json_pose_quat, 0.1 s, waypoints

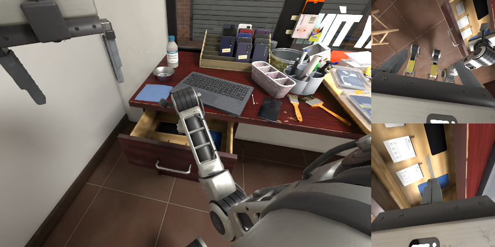R 470 -292 142, 31 -31 -90, 63 -63 44, 0. L 403 -26 441, 0 0 -100, 0 -100 0, 110. Camera 110 -44 580, 61 -38 -69, -53 -85 0
{"right": {"position": [0.470, -0.292, 0.142], "rotation": [0.209, 0.900, 0.372, 0.087], "gripper": 0.000}, "left": {"position": [0.403, -0.026, 0.441], "rotation": [0.000, 1.000, 0.001, 0.000], "gripper": 0.110}}

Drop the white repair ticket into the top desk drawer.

{"right": {"position": [0.477, -0.297, 0.114], "rotation": [0.169, 0.908, 0.376, 0.072], "gripper": 0.020}}
